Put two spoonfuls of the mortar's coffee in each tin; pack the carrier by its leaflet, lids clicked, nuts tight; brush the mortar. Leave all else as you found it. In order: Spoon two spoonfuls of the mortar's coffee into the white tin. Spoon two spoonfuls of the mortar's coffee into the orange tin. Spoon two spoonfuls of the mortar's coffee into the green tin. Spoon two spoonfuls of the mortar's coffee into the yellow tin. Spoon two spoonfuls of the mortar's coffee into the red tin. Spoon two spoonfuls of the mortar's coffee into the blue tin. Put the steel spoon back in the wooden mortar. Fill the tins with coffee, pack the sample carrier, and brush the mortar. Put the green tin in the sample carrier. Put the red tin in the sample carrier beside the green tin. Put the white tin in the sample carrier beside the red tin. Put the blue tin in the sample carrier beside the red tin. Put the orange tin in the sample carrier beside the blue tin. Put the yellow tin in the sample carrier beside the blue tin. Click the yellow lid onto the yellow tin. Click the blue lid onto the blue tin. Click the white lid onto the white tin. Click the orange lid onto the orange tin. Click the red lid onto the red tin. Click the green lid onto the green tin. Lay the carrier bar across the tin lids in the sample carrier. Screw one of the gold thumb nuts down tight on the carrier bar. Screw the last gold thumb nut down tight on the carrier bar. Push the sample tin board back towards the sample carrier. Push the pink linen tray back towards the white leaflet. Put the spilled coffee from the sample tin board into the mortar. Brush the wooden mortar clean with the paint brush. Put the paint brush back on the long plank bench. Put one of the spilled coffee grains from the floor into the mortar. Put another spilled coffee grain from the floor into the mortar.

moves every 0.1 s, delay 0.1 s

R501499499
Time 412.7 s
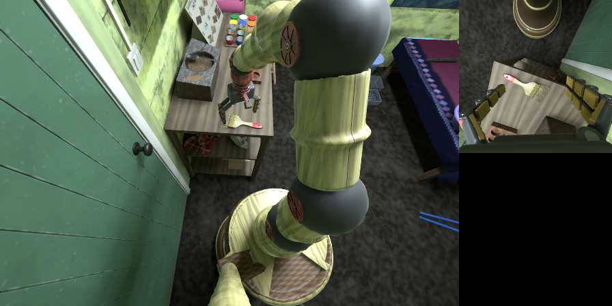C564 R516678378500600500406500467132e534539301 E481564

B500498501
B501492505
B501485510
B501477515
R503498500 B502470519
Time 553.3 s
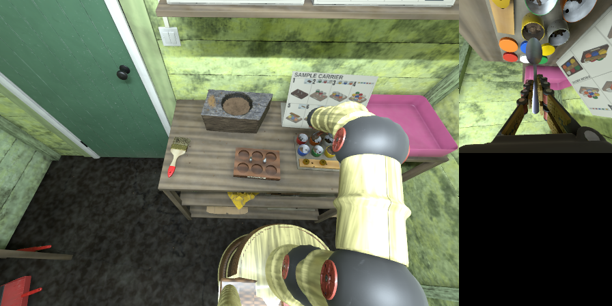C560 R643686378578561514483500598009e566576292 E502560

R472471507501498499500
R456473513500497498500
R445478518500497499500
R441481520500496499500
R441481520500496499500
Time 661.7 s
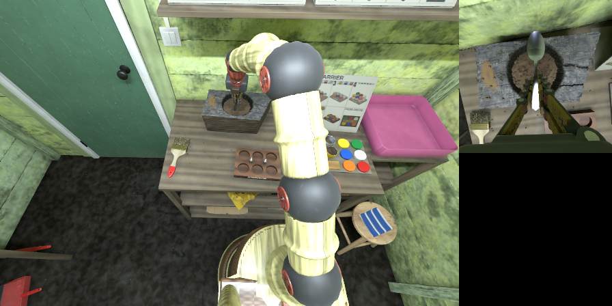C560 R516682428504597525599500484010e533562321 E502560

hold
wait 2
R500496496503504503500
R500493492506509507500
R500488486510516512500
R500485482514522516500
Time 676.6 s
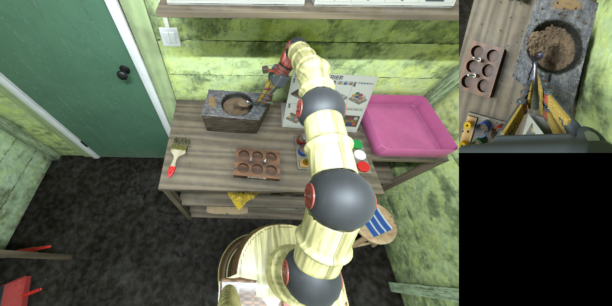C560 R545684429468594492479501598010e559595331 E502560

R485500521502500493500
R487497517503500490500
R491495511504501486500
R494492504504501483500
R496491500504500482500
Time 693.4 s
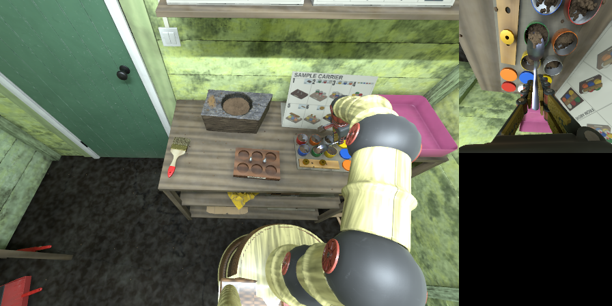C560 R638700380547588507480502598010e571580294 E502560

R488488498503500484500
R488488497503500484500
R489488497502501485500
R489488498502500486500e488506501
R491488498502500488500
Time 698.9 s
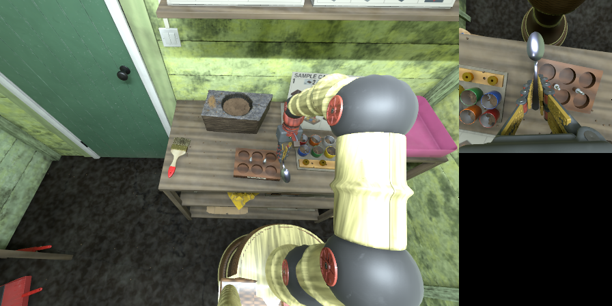C560 R564701359502599485401499485010e556558294 E502560

R444481516524492506500
R443480518524492506500
R444481518524492507500
R448483522522492507500
R455489527519493506500
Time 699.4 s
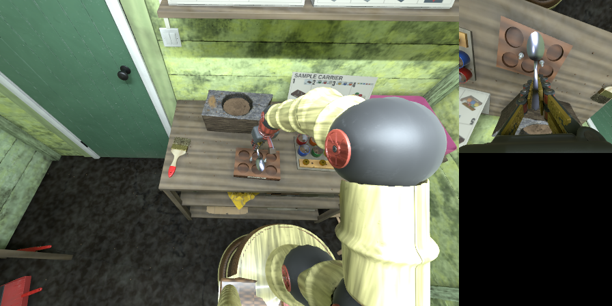C560 R531690370491595531405501469010e547551274 E502560

R468499539514495504500
R481510547509497503500
R492519535505498502500
R498522517
R500520503
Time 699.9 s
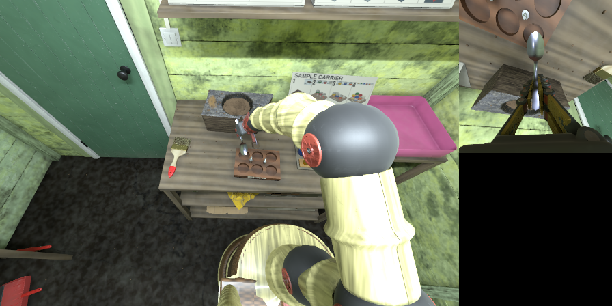C560 R519696389484587546407502463010e544562283 E502560

R501518498
R502517498
R502513499
R502508497498500499500
R503504494496500498500
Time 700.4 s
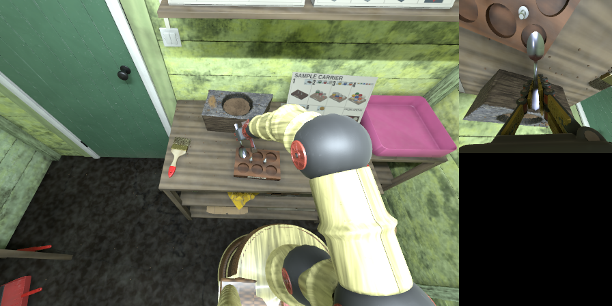C560 R518705390484587547407503463010e543567287 E502560

R504504493495500498500
R503504493496500499500
R502503495496500499500
R501503497495500498500
R500504500494500498500
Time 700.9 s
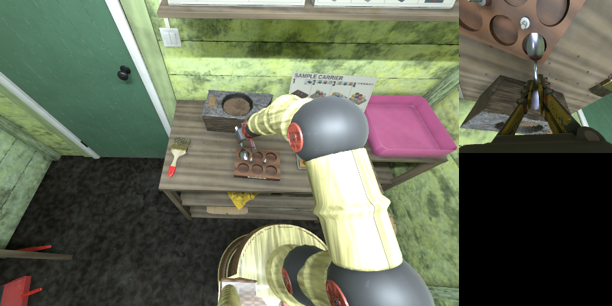C560 R519707387486591540407503462010e542563294 E502560

R500505501493500498500
R499504500493500498500
R499504500494500498500
R499504501494500498500
R500504501493501498500
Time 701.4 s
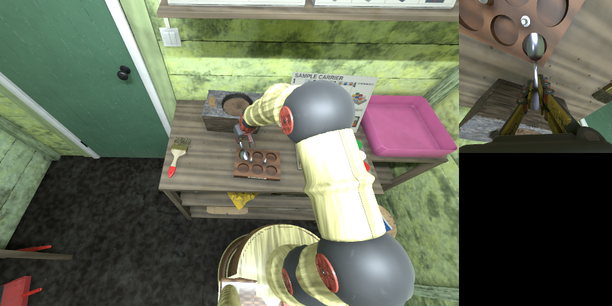C560 R518709389490595529408502461010e539564301 E502560

R500504501493501498500
R499503501492500498500
R499503502492500497500
R499503502492501497500
R499501503490501497500
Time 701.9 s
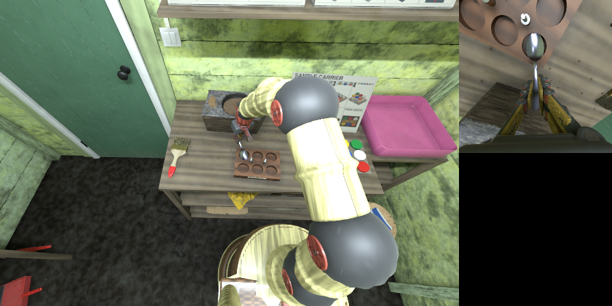C560 R518712391495598517408502461010e537568307 E502560

R499499504489500496500
R499496506486500495500
R498494506484500494500
R497492505484500494500
R496492503485500494500
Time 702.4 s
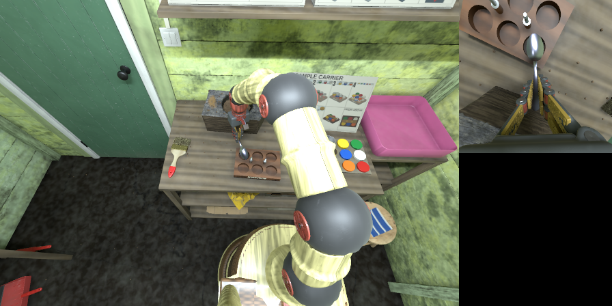C560 R517711394505599490408500461010e532578321 E502560

R492493498488500495500
R486495492491500496500
R481496488494500497500
R477496487496500499500
R480498487497500499500
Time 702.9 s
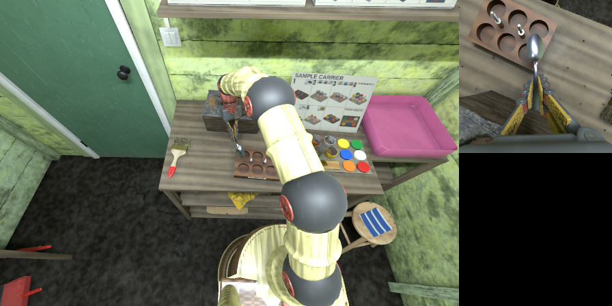C560 R509709391512595472408501461010e526584326 E502560

R485498490497500500500
R492498495
hold
R501498499500500500500
hold
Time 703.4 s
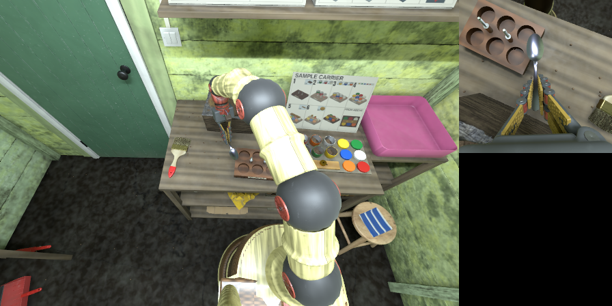C560 R504709388513594469408500461010e523585326 E502560

R501497498501500500500
R504494499505498503500
R508489499511497506500
R513481499520494511500
R517475499527492514500
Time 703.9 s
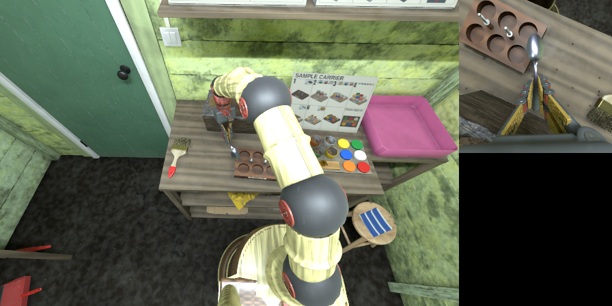C560 R505707388509597477409499459010e526579321 E502560

R518472498529491516500
R517474498528491516500
R514481500524493513500
R512489501518495510500
R509497501513496507500
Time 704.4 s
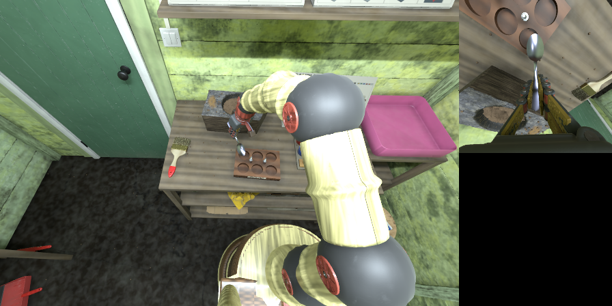C560 R513695389480594529417500444010e542558293 E502560

R506509500508498504500
R503518499503499501500
R501520499
R501517499
R503511497499500499500
